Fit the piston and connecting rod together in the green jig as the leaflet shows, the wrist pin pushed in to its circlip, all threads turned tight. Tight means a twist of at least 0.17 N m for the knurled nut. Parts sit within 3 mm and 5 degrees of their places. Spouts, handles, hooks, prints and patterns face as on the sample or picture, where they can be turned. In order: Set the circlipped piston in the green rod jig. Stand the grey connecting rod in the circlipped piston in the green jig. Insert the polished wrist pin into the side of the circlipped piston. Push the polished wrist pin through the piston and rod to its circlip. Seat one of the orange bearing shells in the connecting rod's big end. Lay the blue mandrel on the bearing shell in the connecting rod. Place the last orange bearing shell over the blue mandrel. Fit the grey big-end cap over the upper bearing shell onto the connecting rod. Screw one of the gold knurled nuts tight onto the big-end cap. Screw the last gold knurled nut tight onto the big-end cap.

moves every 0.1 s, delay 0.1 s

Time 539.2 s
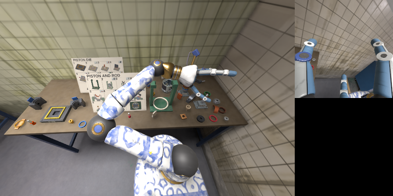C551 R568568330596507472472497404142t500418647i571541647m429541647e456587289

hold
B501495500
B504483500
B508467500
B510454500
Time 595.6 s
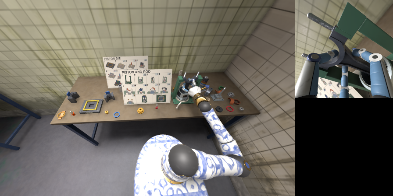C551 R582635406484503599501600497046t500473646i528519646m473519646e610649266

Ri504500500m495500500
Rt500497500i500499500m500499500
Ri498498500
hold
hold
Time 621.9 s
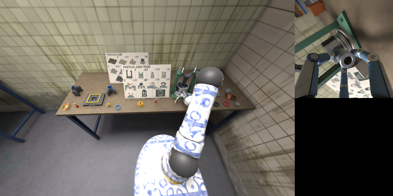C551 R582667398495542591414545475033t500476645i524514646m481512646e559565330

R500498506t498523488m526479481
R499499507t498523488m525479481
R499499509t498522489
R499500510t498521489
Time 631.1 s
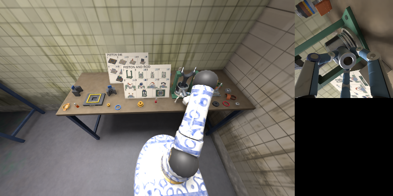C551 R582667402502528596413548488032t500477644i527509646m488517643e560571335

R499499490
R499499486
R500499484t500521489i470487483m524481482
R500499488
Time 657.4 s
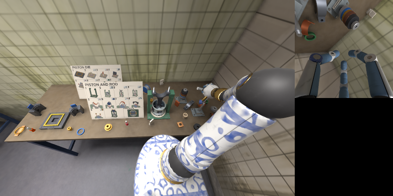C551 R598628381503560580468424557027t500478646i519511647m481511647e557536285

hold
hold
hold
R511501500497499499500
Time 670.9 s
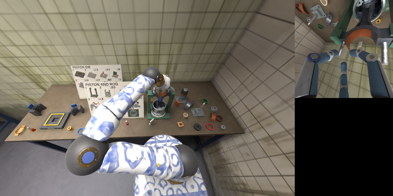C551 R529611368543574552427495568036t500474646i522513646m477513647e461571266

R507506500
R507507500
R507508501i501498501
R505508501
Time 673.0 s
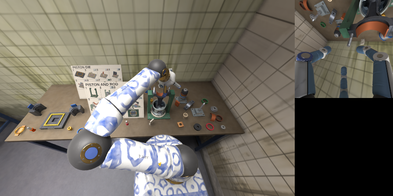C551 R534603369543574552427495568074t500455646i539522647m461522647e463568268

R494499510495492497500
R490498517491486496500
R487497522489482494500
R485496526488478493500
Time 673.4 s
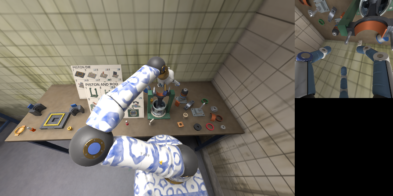C551 R530602374540576551418505557074t500455646i539522647m461522646e467563272

R483496528488476493500e523476515
R482496529489475494500
R482497529489474494500
R482498529489474493500
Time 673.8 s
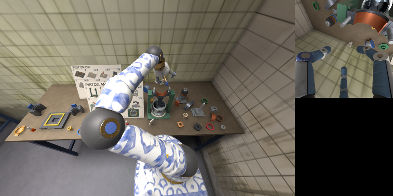C551 R522601386530581550405521523074t500455646i539522647m461522646e476554280

R482499529490474493500
R482499529491473494500
R483500529492473495500e514497526
R484504527493473495500e511501526
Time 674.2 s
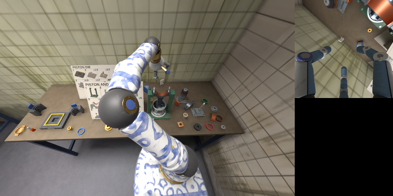C551 R514600398520586547407532482074t500455646i539522647m461522647e483551291

R485508525493473494500
R487512522494472495500
R488516520495472495500
R490521518496472495500
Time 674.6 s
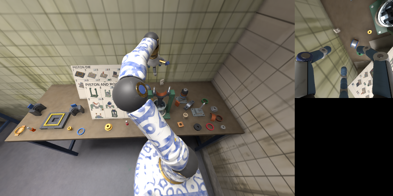C551 R508604408510589544425536444074t500455646i539522647m461522647e488551301

R491525515496472495500
R493528513496472496500
R494531511497472496500
R494533510498472496500
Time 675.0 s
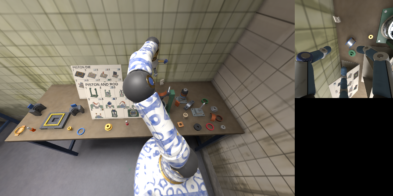C551 R504615414499591541457536417074t500455646i539522647m461522647e493553309

R495533510499472496500
R495532510499472497500
R495532510500471497500
R494532510501471497500
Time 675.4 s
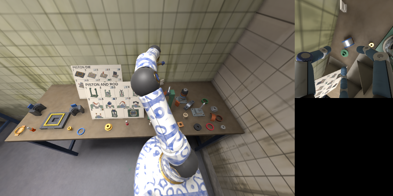C551 R501629418489592536496536407074t500455646i539522647m461522647e498556317

R494532510502471497500
R494532511502472498500
R495532510503472498500
R495532510504472499500
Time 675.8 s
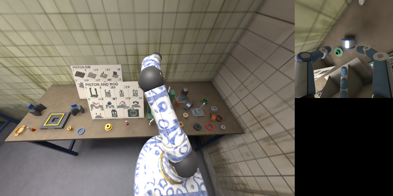C551 R498642423478592532536538415074t500455646i539522647m461522647e503562326

R495531509504473499500
R495528508504476499500
R496523506504480500500
R497519504503488500500
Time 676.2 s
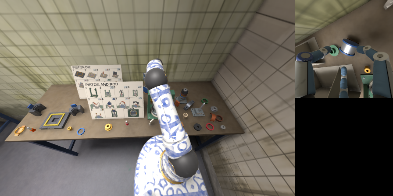C551 R495655426469591527565541436074t500455646i539522647m461522647e508570334

R498515503502495500500
R498509502
hold
hold
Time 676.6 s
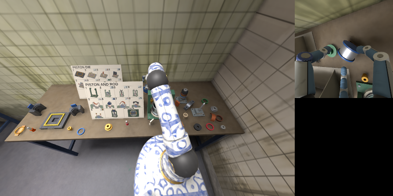C551 R494660427467591527570542442074t500455646i539522647m461522647e509572336

hold
hold
R497509502
R495519504501500501500
R494524504
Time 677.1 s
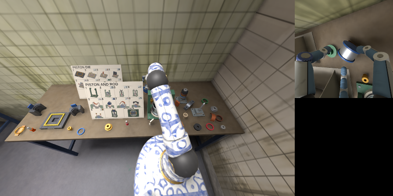C551 R493662428467591527570542442074t500455646i539522647m461522647e508574337

R495523503
R496522503
R497519503
R498511502
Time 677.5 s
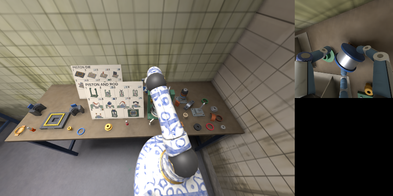C551 R491672430467590527569543442074t500455646i539522647m461522647e508580340

hold
hold
R501499500500499500500t500503500i498499500m502499500
Rt500508500i493496500m507496500
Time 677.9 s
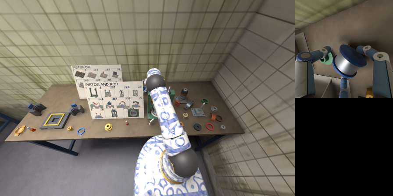C551 R491674430466590528569543443074t500455646i539522647m461522647e508581341

R500500500500500500500t500512500i490494500m510494500
Rt500512500i490494500m510494500
Rt500512500i489494500m510494500
Rt500511500i496498500m510494500
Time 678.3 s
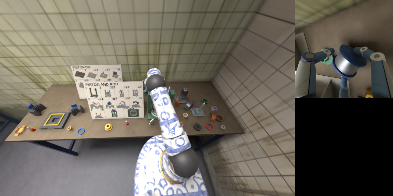C551 R491674430466590527570543443051t500468646i530517647m470517647e508581341

Rt500501500i497498499m503499499
Rt500504497i488494495m511495495
Rt500511494i478489490m520490490
Rt500515493i475487488m524487488
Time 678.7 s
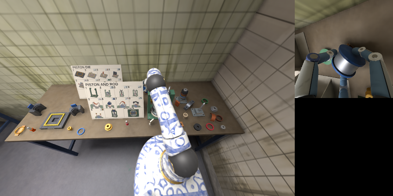C551 R491674430466590527570543443045t500473646i529515646m472514646e508581341

Rm524488489
hold
Rt500512495m524489489
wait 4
R501497499
hold
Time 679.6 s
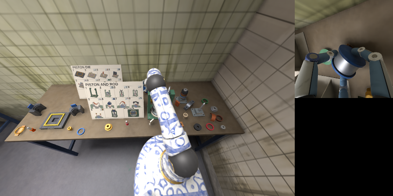C551 R491674430466590527570543443042t500475645i528514646m473514646e508581340

hold
hold
R500489499
R501478498
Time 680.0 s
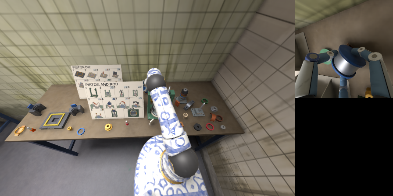C551 R491674430466590527570543443042t500475645i528514646m473514646e508580340

R502465496500498501500
R503455494500495502500i475489489m524490489
R505449492500493502500
R506447489499492502500
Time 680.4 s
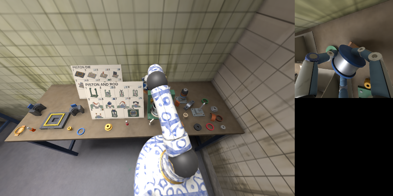C551 R492658428464589526571545446042t500475644i528514646m473514646e510571335

R506447488499492503500
R506447488500492503500
R506447488500492504500
R506447487500492503500
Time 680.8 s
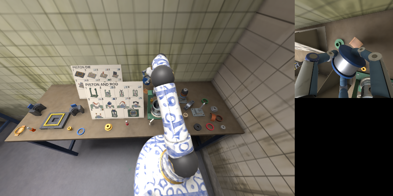C551 R494636423457588522575548455042t500475644i528515646m473514646e515561330

R506447487500492503500
R505446488500491504500
R506447488500491504500
R507448487500492504500
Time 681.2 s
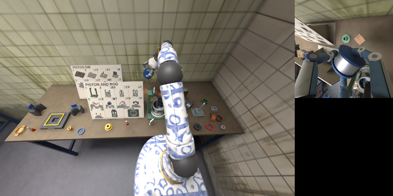C551 R497614418451585517578552464042t500475644i528515646m473514646e520555326

R508450482500492504500
R511453476501491504500
R515461468501490505500
R518470461501490505500t500511496i475490489m525490489
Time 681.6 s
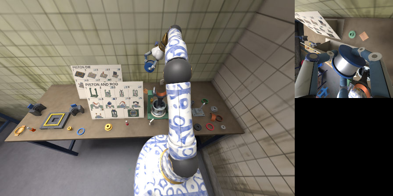C551 R501594409445583512579556475042t500475644i528515646m473514646e525549320

R521481456501491505500
R521490452501492505500
R522496450501492504500
R522499450501492504500
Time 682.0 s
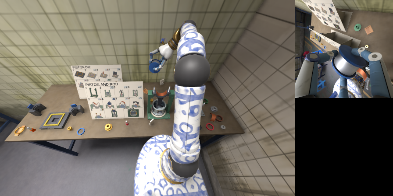C551 R509587390438578507577562486042t500475644i528515646m473514646e530539305

R522501451501492504500
R521506454501491504500
R516521466501491504500
R509537481501492505500
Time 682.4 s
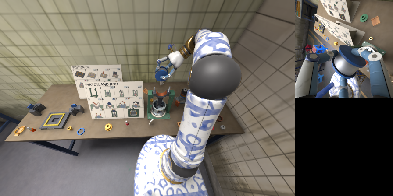C551 R518589371433574501574567497042t500475644i528515646m473514646e534534294

R504541493500494504500
R501536498500496502500
R500526499
R500517500500499500500t500510496i474490488m525490488
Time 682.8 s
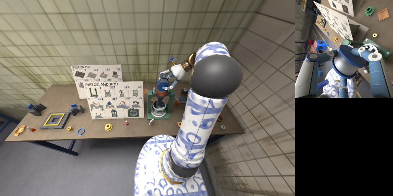C551 R519606367429570497570571503042t500475644i528515646m473515646e534536299

R500508500
R501502500
hold
hold
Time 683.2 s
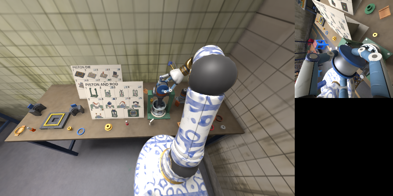C551 R519609367429570496570571503042t500475644i528515646m473515646e535537300

hold
hold
hold
R500500500
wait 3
R499504500501499500500
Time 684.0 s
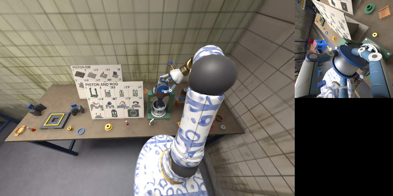C551 R519609367429570496570571503042t500475644i528515646m473515646e534537300

R498510500502499500500
R499511499
R500509499t500509497m526491488
R500505500
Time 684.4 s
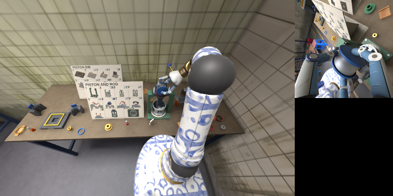C551 R519613367429570497570571505042t500475644i528515646m473515646e534537301

hold
hold
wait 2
R501499499i473490488
R501501499
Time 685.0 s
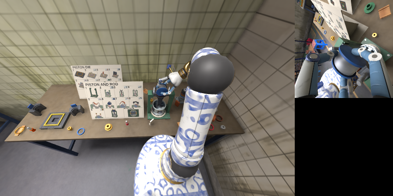C551 R519614367429570497570571505042t500475645i528515646m473515646e534537301

R501503499
R501505500
R501504500
R500504500
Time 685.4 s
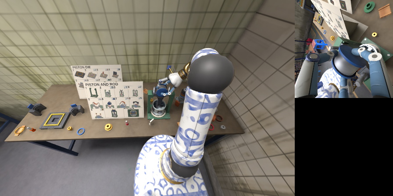C551 R519616367429570497570571505042t500475645i528515646m473515646e534538302

R500504500
R500504500
R501504499m527491488
R500504499
